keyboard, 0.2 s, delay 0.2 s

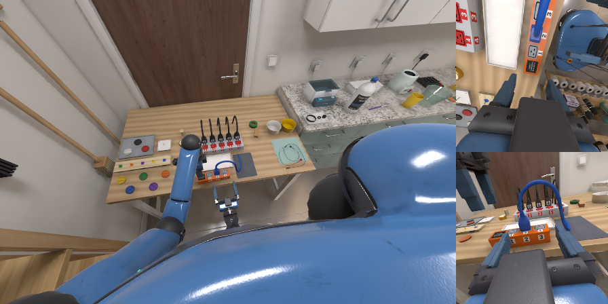R -20 793 295, -20 1 98, 98 -1 20, 94. L -148 722 360, -2 100 0, 20 0 -98, 63. Camera 870, 0 84 54, 100 0 0

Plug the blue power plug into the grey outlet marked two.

L> z31
